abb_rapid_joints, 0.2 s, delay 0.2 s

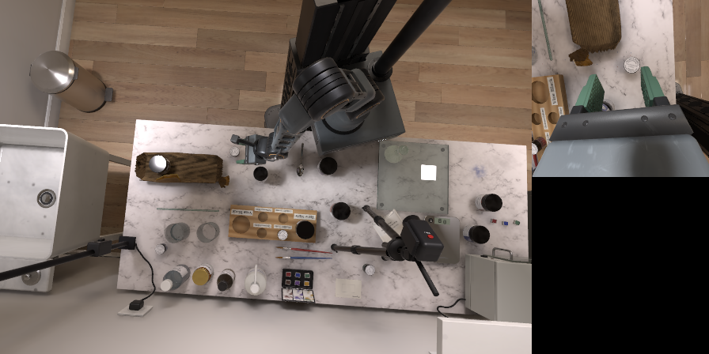R joints 73 28 143 -140 33 -9, 107 -376 132, -17 -63 -75, -97 26 0, 58. Torso joints 537. Base. Camera 312 -336 1175, -10 2 -100, 23 97 0
MoveAbsJ [72.7,28.0,142.6,-140.0,33.5,-9.5], vmax, fine, tool0;
g_MoveTo 58.5;
Set_torso [536.6];
Set_base [0.0,0.0,0.0];

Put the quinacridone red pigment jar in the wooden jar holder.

MoveAbsJ [78.9,36.4,139.0,-148.6,37.2,-3.6], vmax, fine, tool0;
